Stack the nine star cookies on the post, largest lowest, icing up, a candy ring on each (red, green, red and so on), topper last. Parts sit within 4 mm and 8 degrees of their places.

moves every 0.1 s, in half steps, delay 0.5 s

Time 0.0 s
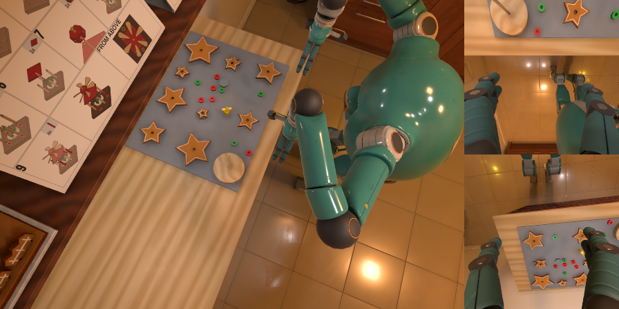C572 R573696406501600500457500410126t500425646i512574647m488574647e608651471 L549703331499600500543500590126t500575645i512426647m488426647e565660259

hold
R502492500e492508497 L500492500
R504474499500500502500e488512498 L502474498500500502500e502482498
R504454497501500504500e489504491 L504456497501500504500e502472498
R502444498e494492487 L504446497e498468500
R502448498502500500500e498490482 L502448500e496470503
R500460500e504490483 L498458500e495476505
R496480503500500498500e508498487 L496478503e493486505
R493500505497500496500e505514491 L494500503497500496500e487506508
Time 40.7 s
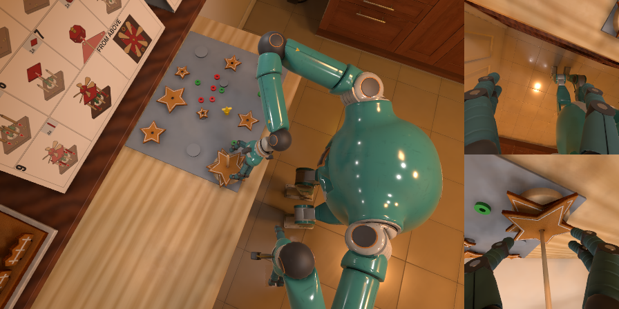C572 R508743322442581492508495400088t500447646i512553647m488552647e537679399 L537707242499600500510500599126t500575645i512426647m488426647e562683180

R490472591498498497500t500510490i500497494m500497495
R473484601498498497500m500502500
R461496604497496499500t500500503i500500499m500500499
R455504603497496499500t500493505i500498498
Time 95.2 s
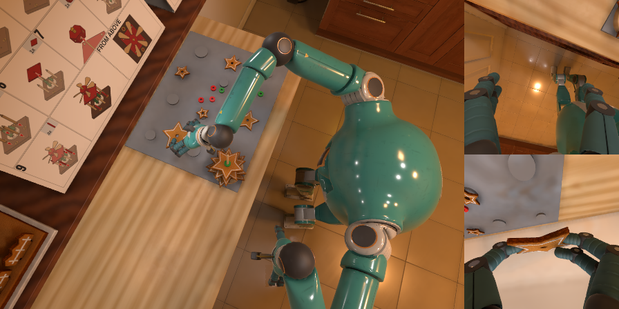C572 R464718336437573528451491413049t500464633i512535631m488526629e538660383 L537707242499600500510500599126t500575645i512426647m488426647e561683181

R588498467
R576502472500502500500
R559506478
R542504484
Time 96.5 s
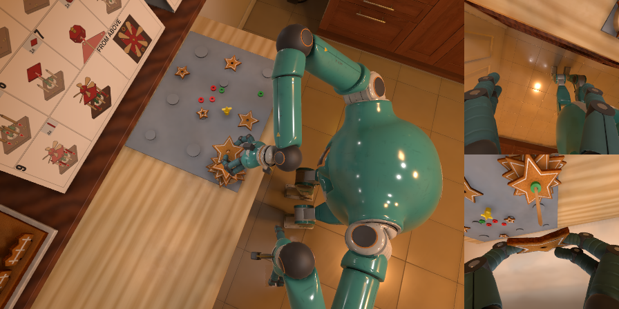C572 R504709320438573530449492415049t500464633i512535631m488526629e545646375 L537707242499600500510500599126t500575645i512426647m488426647e562683181

R500526500
R500528500
R500538500
R500556500
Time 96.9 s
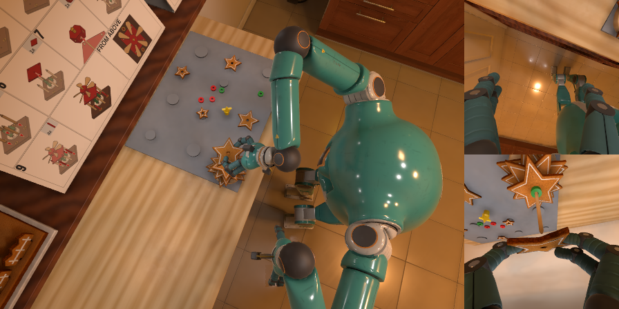C572 R504715320438573529450492414049t500464633i512535631m488526629e543649375 L537707242499600500510500599126t500575645i512426647m488426647e562683181

R500568500
R500574500e481536484
R500568500
R500550500
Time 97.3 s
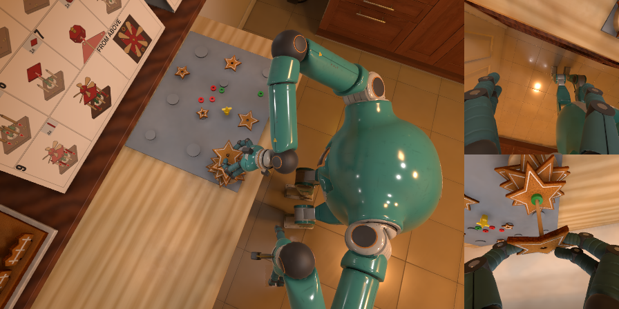C572 R504721320438573529451492413049t500464633i512535631m488526629e541652373 L537707242499600500510500599126t500575645i512426647m488426647e561683181

R500536500
R500518500
hold
hold
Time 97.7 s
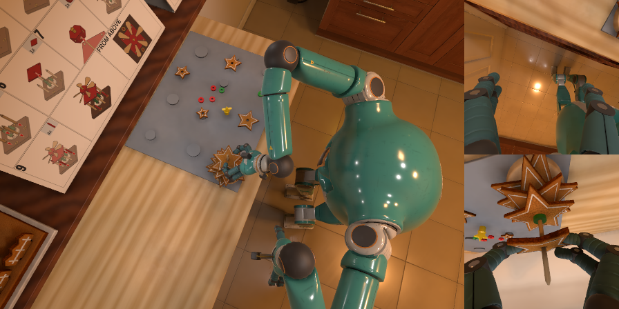C572 R504735320438573529451492413049t500464633i512535631m488526629e537659370 L537707242499600500510500599126t500575645i512426647m488426647e561683181

R500502500t500504500i500494499
Rt500502500i500498500
R500500500t500499501i500501501m500501500
R500494500t500498502i500502503m500502500
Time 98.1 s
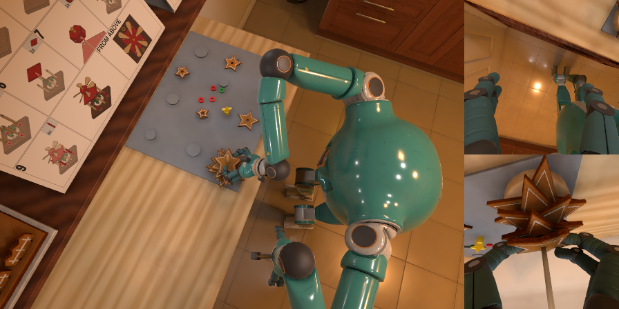C572 R504742320438573529451492413049t500464633i512535631m488526629e536663369 L537707242499600500510500599126t500575645i512426647m488426647e561683181

R500484500t500497504i500503505m500504500
R502474499t500495506i500503506m500505502
R510468496t500493510i500504511m500514516
R513466494t500496507i500502508
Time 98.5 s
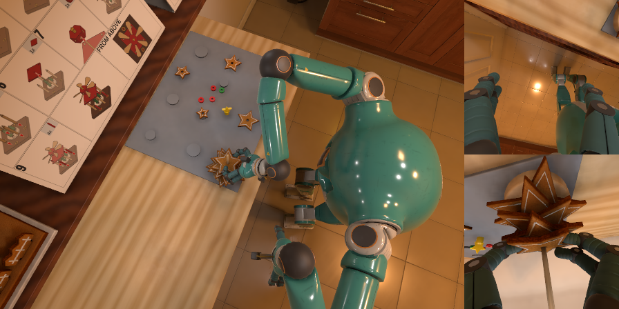C572 R504742320438573529451492413050t500463634i512536632m488526629e536663369 L537707242499600500510500599126t500575645i512426647m488426647e561683181

R510478494i500503507
R503492498m500504504
R500500500
hold
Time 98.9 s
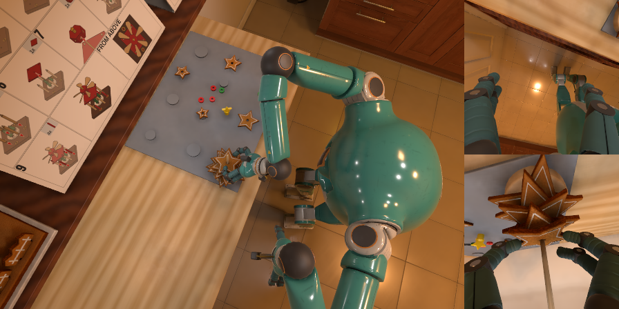C572 R505737320438573528451492413062t500458641i512541639m488533634e537660370 L537707242499600500510500599126t500575645i512426647m488426647e561683181

Rt500500499
R503498498i500494492m500494492
R514488492500504500500t500505493i500488484m500488485
R519474486500512500500t500510488i500489486m500488486e509480476
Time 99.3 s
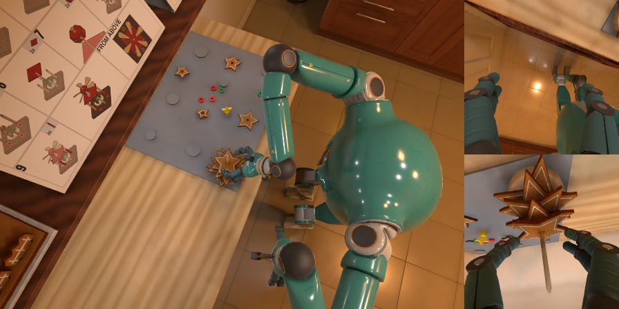C572 R506734319438573528451492413070t500456645i512544646m488543645e537658370 L537707242499600500510500599126t500575645i512426647m488426647e561683181

R516452483497524499500t500511486i500497493m500497493e514472470
R503434486496532500500t500508491i500500499m500501499
R483422499496536500500t500502502i500499500m500500501
R463422516497536502500t500494505i500497499m500497499
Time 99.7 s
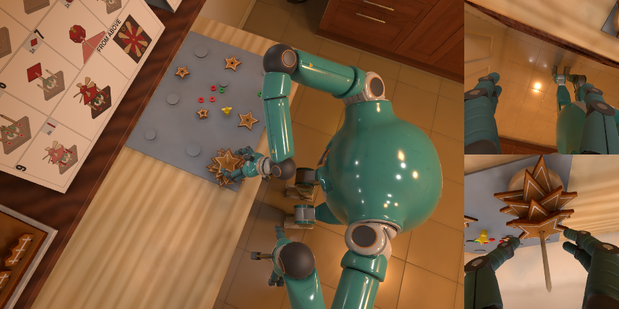C572 R507733319438573529450492414062t500457643i512537639m488537639e538658369 L537707242499600500510500599126t500575645i512426647m488426647e561683181

R448434537495536503500t500498499
R439452554494536501500t500501496i500501500m500501500
R435476573496536500500t500505495i500498499m500499499
R435500585497536502500i500499499e493512535
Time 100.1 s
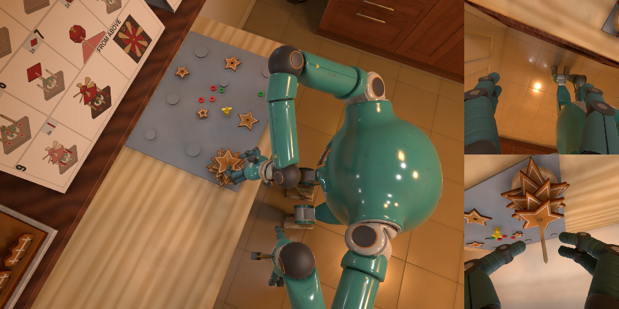C572 R508720317446574540433490427046t500469631i512532632m488533632e541652364 L537707242499600500510500599126t500575645i512426647m488426647e561683181

R442520590497536502500t500501500i500497499m500497499e492518536
R449532593497536502500t500501500i500500499m500499500e489526540
R456546596496536500500i500501500e487532541
R461552592495536503500i500501500m500501500
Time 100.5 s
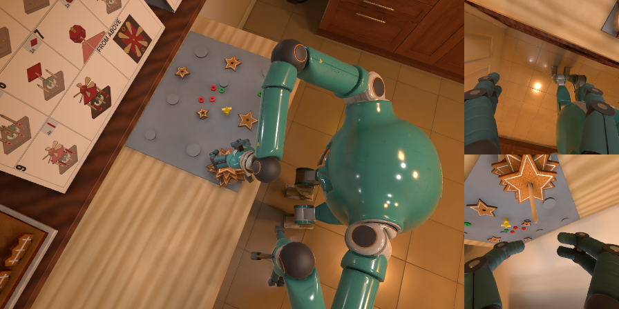C572 R496710328457575550416487448046t500468631i512531631m488531631e541651369 L537707242499600500510500599126t500575645i512426647m488426647e561683181

R469558590497536502500
R472562588497536502500
R476566587496536500500
R480568585494534501500
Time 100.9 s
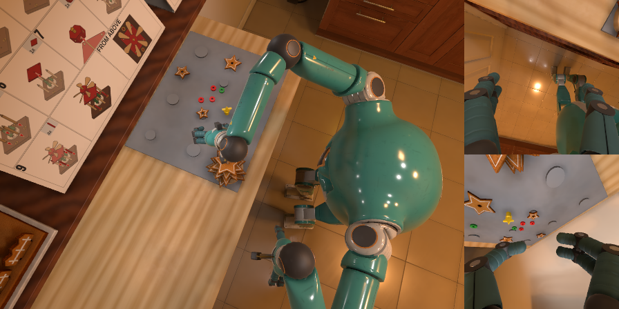C572 R484717350474577558404485477042t500470630i512529630m488529631e539656377 L537707242499600500510500599126t500575645i512426647m488426647e562683180

R483570586495534503500
R484572585497536502500e492548521
R486574584496536500500e491550515
R489570577497536502500e494550513
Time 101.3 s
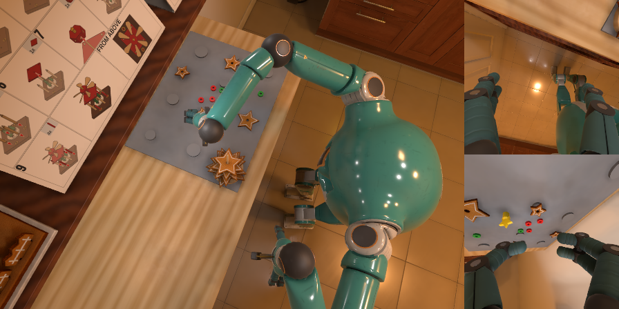C572 R479730367488578561401484501043t500470630i512529630m488530631e536666384 L537707242499600500510500599126t500575645i512426647m488426647e562683180

R494564570497536502500
R494552555497532502500
R496542540497520502500
R496530524498510501500
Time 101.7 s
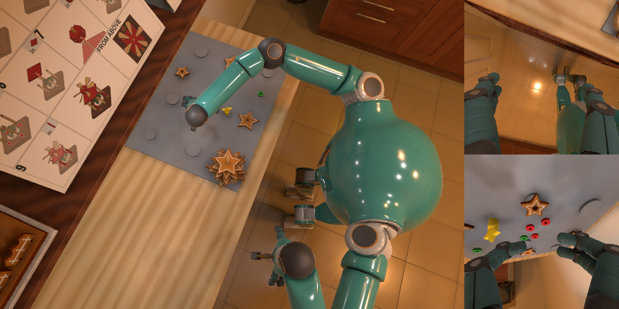C572 R476745385503580560405483527043t500470630i512529630m488530631e534677390 L537707242499600500510500599126t500575645i512426647m488426647e562683181

R498514513
R499504503
hold
hold
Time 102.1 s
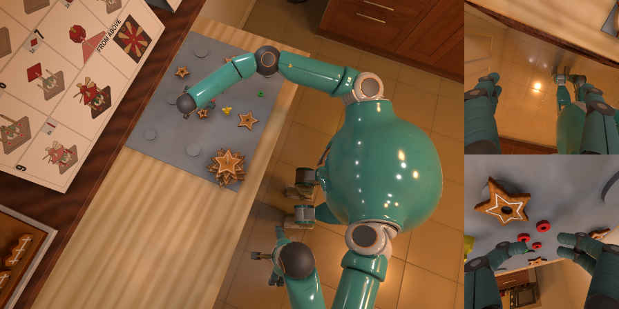C572 R475757398515582556414483548043t500470630i512529630m488530631e533687391 L537707242499600500510500599126t500575645i512426647m488426647e562683180

R498508497t500507499i500494500m500494500
R496518498t500513499i500488500m500488500
R496518498m500488500
R499510498t500508500i500489500m500489500
Rt500505500i500495500m500495500
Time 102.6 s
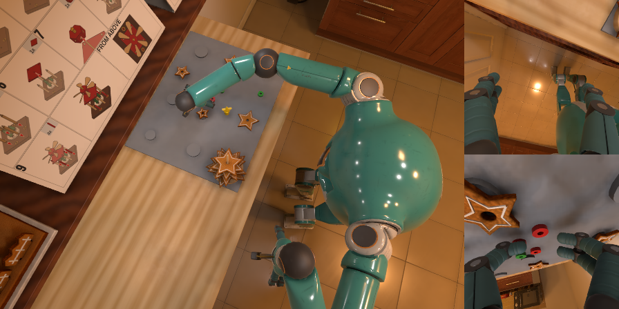C572 R475759399516582555415483550043t500470630i512529630m488530631e533689391 L537707242499600500510500599126t500575645i512426647m488426647e562683180

R500502500t500498500i500501500m500500499
Rt500494499i500500499m500500499
Rt500496498i500498499m500499499
Rt500502498i500493499m500494499
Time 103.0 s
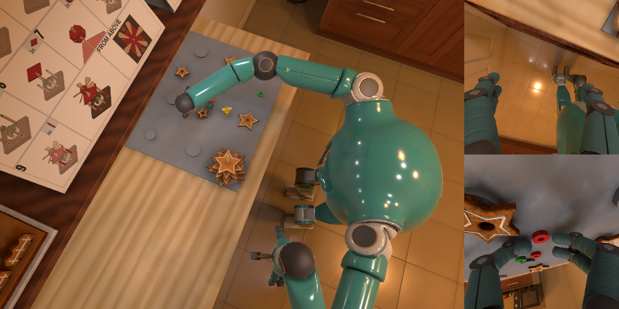C572 R474762399516582555415483550021t500481629i512519630m488519631e532691389 L537707242499600500510500599126t500575645i512426647m488426647e562683180

Ri500494499
Rt500502501i500501501m500501501
Rt500503500i500501500m500502501
Rt500504499i500498499m500501500
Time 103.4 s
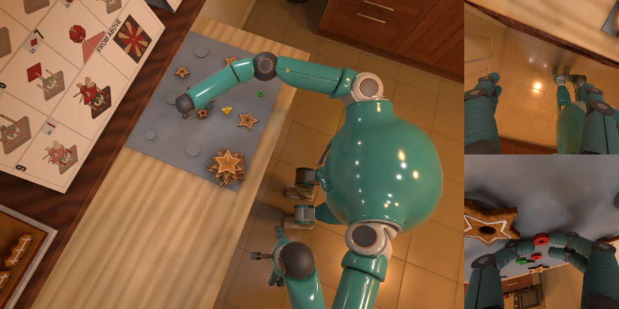C572 R474762399516582555415483550021t500479629i512518630m488517630e532691389 L537707242499600500510500599126t500575645i512426647m488426647e562683180

R501498502t500504498m500499499
R501488502t500505498i500495498m500497499
R502476499500498500500
R504464488500492500500t500504499
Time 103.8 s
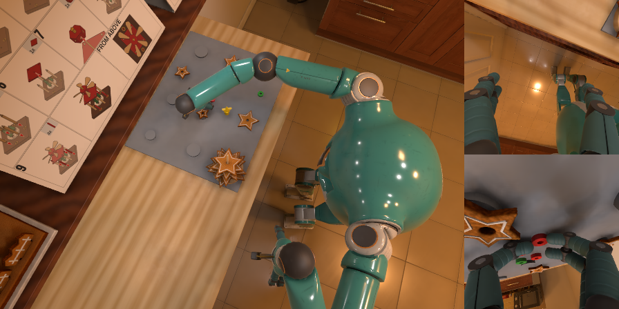C572 R474762399516582555415483549017t500480629i512515630m488513630e532691389 L537707242499600500510500599126t500575645i512426647m488426647e562683180

R506452480500484500500i500494498
R510444466500474500500m500499500e513444518
R512444455500466500500t500504498e513440513
R515444444500464500500
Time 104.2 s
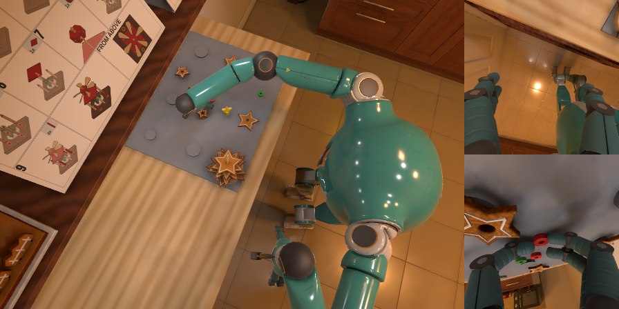C572 R474760399516582555415483549015t500482629i512516630m488513629e533689390 L537707242499600500510500599126t500575645i512426647m488426647e562683180

R518444437499464498500
R519446432499464498500
R521448431500462500500
R521450431500462500500
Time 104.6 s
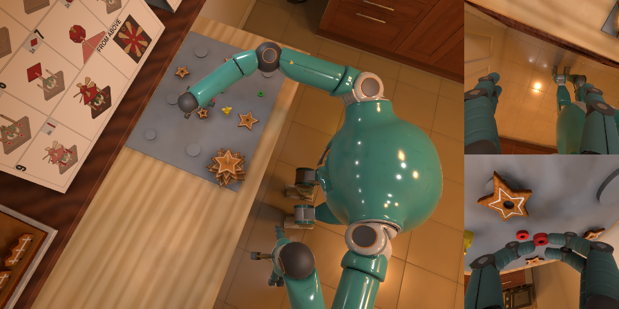C572 R476750393507582557408483536014t500482629i512516631m488511629e535678394 L537707242499600500510500599126t500575645i512426647m488426647e562683181

R522450432500464500500e514456492
R522450432500464500500
R524448429500462500500
R525454430501464497500
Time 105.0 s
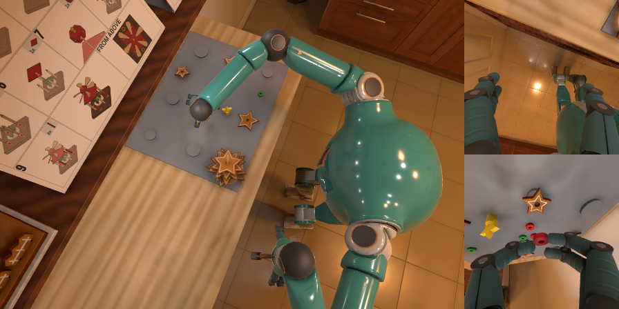C572 R479738380491582557402483509014t500482629i512516631m488511629e538669395 L537707242499600500510500599126t500575645i512426647m488426647e561683181

R525452433501464497500
R526452432500462500500
R528452431500462500500e515466486
R530456430500462500500e513468483
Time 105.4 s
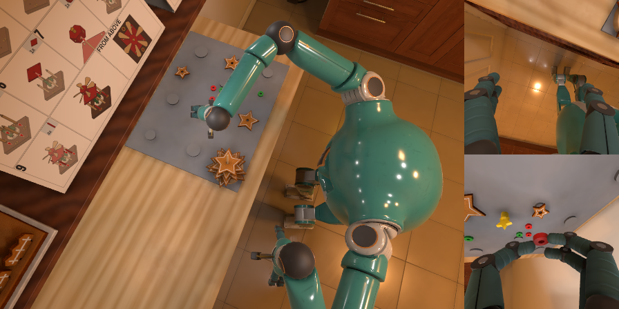C572 R483727365475582552403483481014t500482629i512516631m488511629e541660393 L537707242499600500510500599126t500575645i512426647m488426647e562683180

R530462430500464500500e510474482
R531470429500462500500e508478483
R532482433499462498500
R529496440499464498500
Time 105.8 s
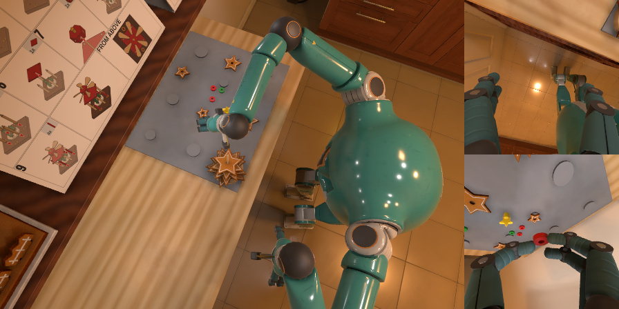C572 R489717350462582543412483455014t500482629i512516631m488511629e543654390 L537707242499600500510500599126t500575645i512426647m488426647e562683181

R525508449500466500500
R519514458500474500500
R512512469500486500500
R506508482
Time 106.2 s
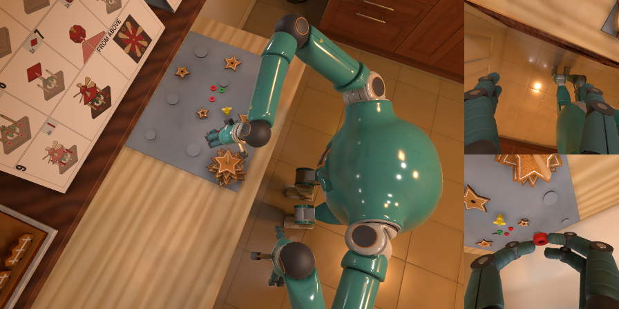C572 R496709332451582529431483430014t500482629i512516631m488511629e545649386 L537707242499600500510500599126t500575645i512426647m488426647e562683181

hold
hold
hold
hold
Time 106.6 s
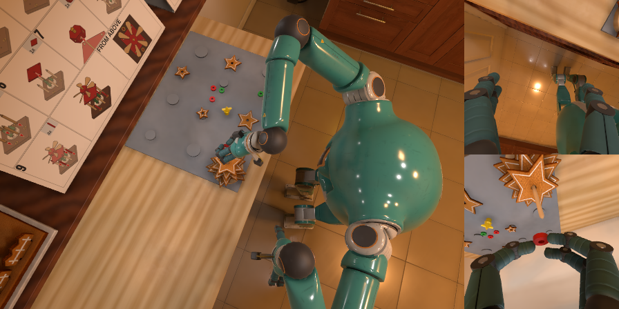C572 R500711324446582520444484419014t500482629i512516631m488511629e544649384 L537707242499600500510500599126t500575645i512426647m488426647e562683181

R503512498
R507526496
R505528497
R502524499
R500526500
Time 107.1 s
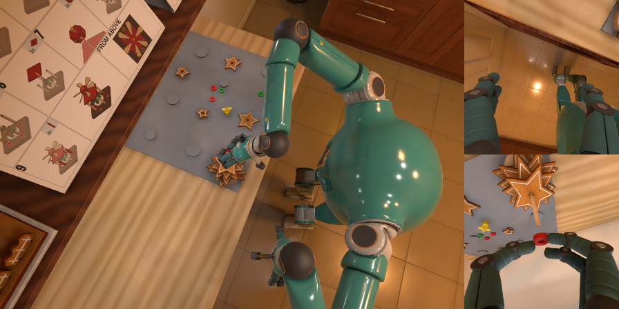C572 R500711322446582520445483418014t500482629i512516631m488511629e544650383 L537707242499600500510500599126t500575645i512426647m488426647e562683181

R500536500e493510497
R500552500e490516495
R500564500
R500566500
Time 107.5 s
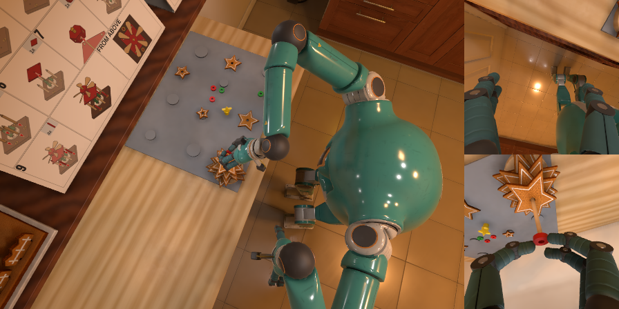C572 R501716322446582520445483418014t500482629i512516631m488511629e542652382 L537707242499600500510500599126t500575645i512426647m488426647e562683181

R500562500
R500546500
R500532500
R502516499
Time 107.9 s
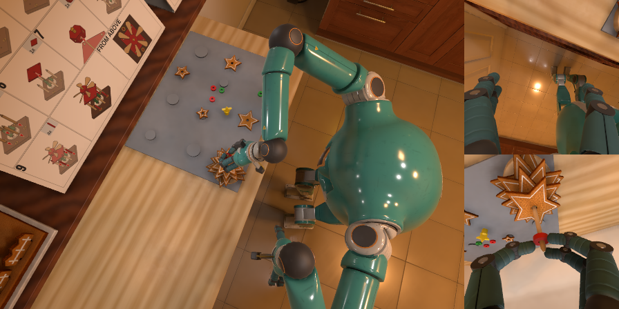C572 R501725322446582520445483418014t500482629i512516631m488511629e540656381 L537707242499600500510500599126t500575645i512426647m488426647e562683181

hold
R500500500
hold
Ri500495498
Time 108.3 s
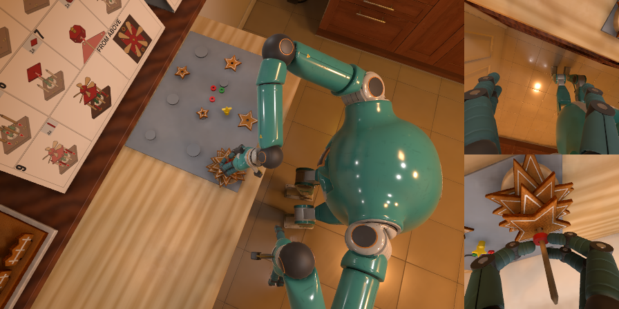C572 R501737322446582520445484418014t500482629i512516631m488511629e537662380 L537707242499600500510500599126t500575645i512426647m488426647e562683181

R501502502t500501500i500498500
Rt500499500i500501500m500501500
R500498500t500498500i500502500m500502500
R498490501t500496500i500504500m500504500
R489478502t500495500i500505500m500505500
R478468506t500489501i500512500m500515501
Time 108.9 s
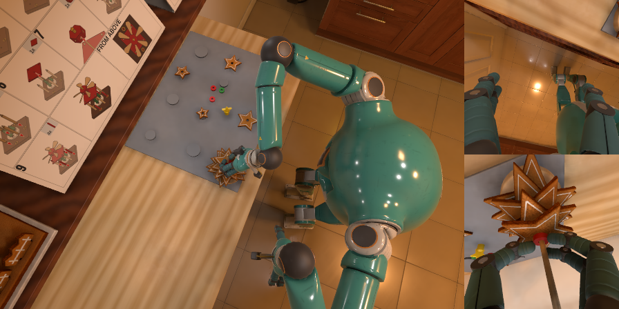C572 R501738322446582520445483418014t500482629i512516631m488511629e537662380 L537707242499600500510500599126t500575645i512426647m488426647e562683181

R466456517501502497500t500484504i500517505m500521506e513478518
R457448529499504494500e516478526
R464448541497506492500t500492504m500512505
R479454553499506491500t500497502
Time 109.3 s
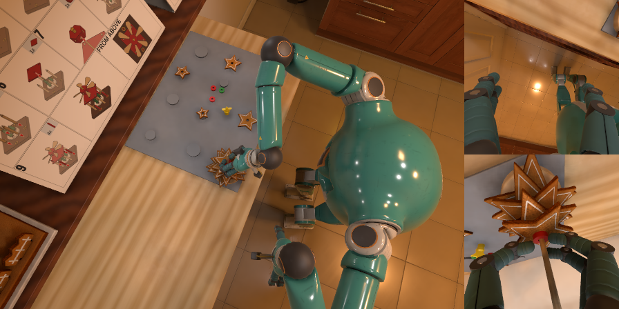C572 R501737322446582520445484418019t500480630i512518631m488513629e537661380 L537707242499600500510500599126t500575645i512426647m488426647e562683181

R502468564500506493500
R525484571500506493500
R547504577500506493500e534492571
R563522579499508491500e538496573
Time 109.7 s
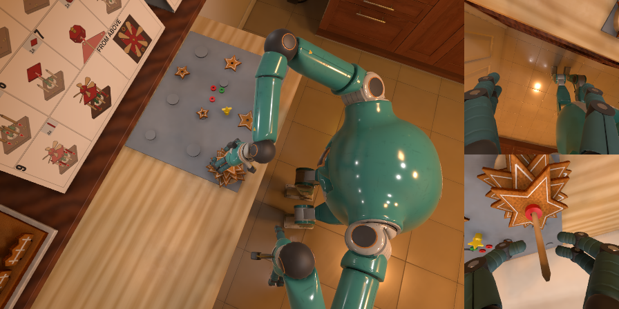C572 R493727326449584520443485419051t500465633i512534635m488533635e540657386 L537707242499600500510500599126t500575645i512426647m488426647e561683181

R569538573499508491500
R569552570499506491500
R565562563499506491500
R561568557499508491500
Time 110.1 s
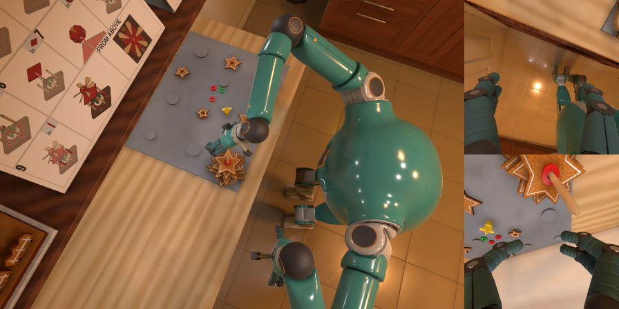C572 R496722340455586522439488422055t500463635i512536636m488536636e546656399 L537707242499600500510500599126t500575645i512426647m488426647e562683180

R553576552499508491500
R547580549499506491500e514534534
R535576542499506491500
R524566532500506493500
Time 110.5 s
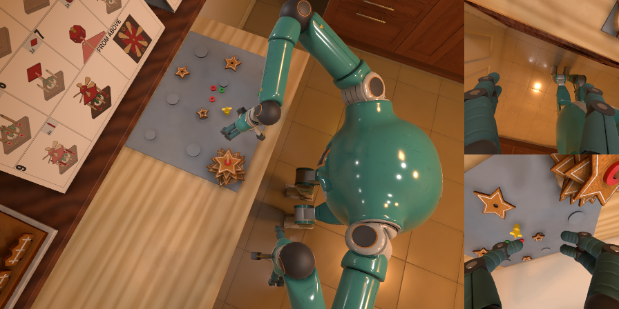C572 R511731356461589523434491425055t500463635i512536636m488536636e553659414 L537707242499600500510500599126t500575645i512426647m488426647e562683180

R515552524500504496500
R509538518500502496500
R504520510
hold
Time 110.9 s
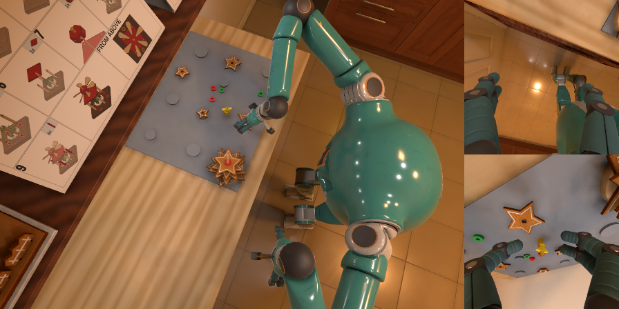C572 R522747367468592524430495429055t500463635i512536636m488536636e556666421 L537707242499600500510500599126t500575645i512426647m488426647e561683181

R500500500
R500500500
R500502500
R498508501
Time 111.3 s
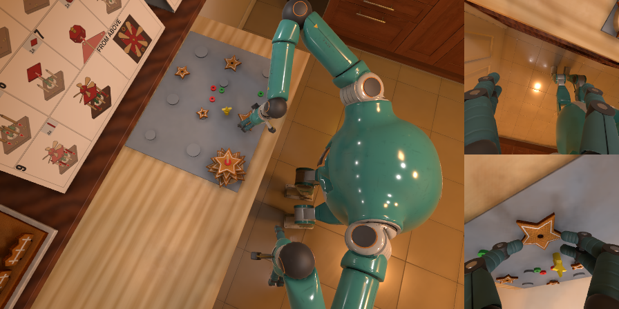C572 R525757372472593525428497431055t500463635i512536636m488536636e556671424 L537707242499600500510500599126t500575645i512426647m488426647e561683181

R498516501
R498514501
R498510501
hold
hold
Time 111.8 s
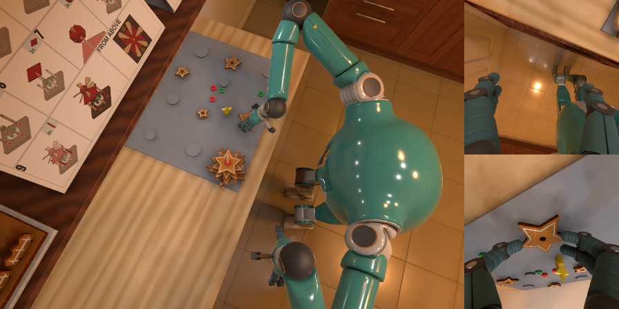C572 R525758372472593525428497431055t500463635i512536636m488536636e556672424 L537707242499600500510500599126t500575645i512426647m488426647e561683181

hold
R498506501t500509495i500492495m500492495
R497512502t500513495i500488495m500488495
R498510501
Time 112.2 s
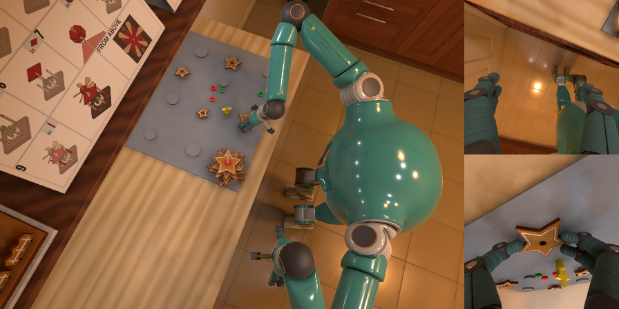C572 R525760372472593525428497431055t500463635i512536636m488536636e555673424 L537707242499600500510500599126t500575645i512426647m488426647e561683181

R500506500t500495502i500502500m500496499
R500506500500498500500t500497502i500499500m500505501
Rt500500501i500498500m500504501
R501506502500500500500t500505499i500497500m500502500
hold
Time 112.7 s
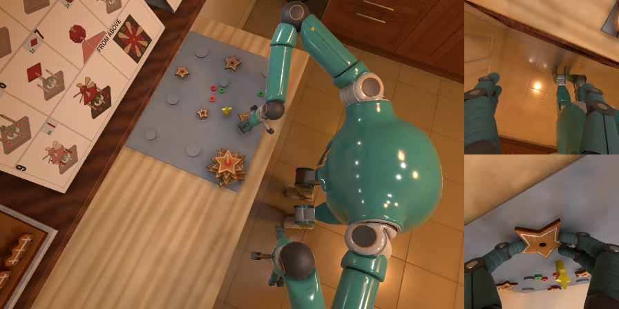C572 R524762373472593525428497431042t500470632i512532632m488526631e555674424 L537707242499600500510500599126t500575645i512426647m488426647e561683181

Rt500507495i500494498m500496497
hold
R500502500i500494498
R501492497t500505497
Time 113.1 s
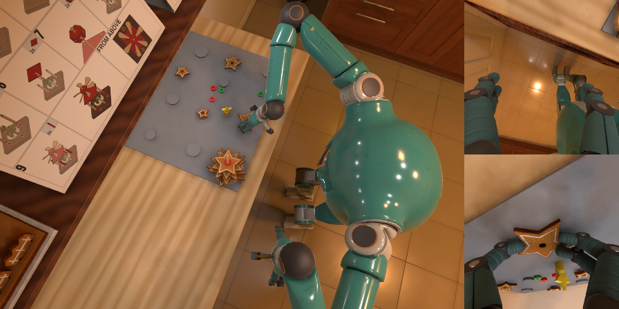C572 R524762373471593525429497430046t500467633i512531632m488529632e555674424 L537707242499600500510500599126t500575645i512426647m488426647e561683181

R499480491
R494468483500496500500t500507498i500491498m500498500e498476489
R488460472500490500500
R482448459500482500500
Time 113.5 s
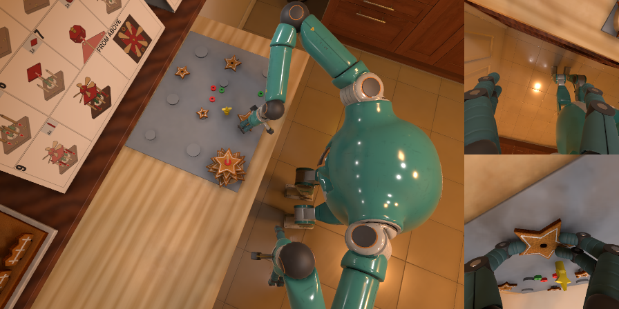C572 R524762373471593524428496430043t500469630i512532631m488526630e555674424 L537707242499600500510500599126t500575645i512426647m488426647e561683181

R479438452500474500500
R481426446500468500500
R482420445502468499500
R484414447502468499500e505452478
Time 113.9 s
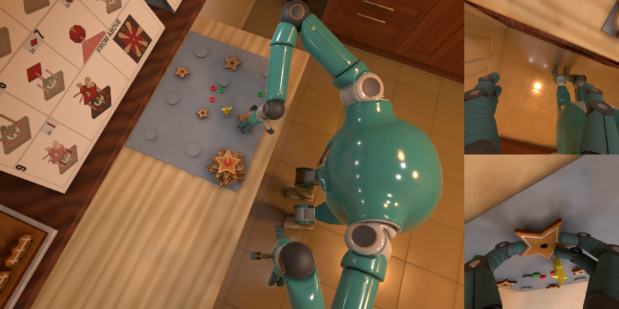C572 R523757370471593524430496429042t500469630i512532631m488524629e555670422 L537707242499600500510500599126t500575645i512426647m488426647e562683181

R487412449500468500500
R488410451500468500500
R487410452500468500500
R484414447500468500500
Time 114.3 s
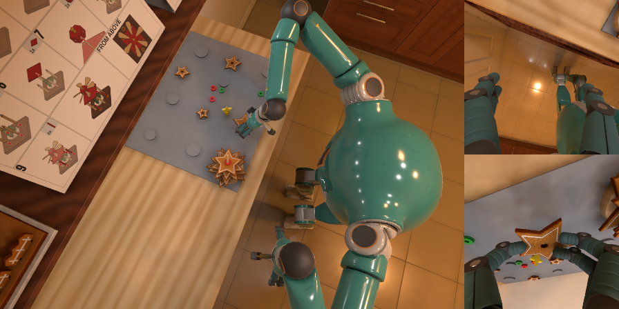C572 R519743359467593518445496416041t500470630i512532631m488523629e554663417 L537707242499600500510500599126t500575645i512426647m488426647e561683181

R479420440500468500500e496470467
R471436433500468500500e487476461
R466454429500468500500e478486453
R463472433500470500500
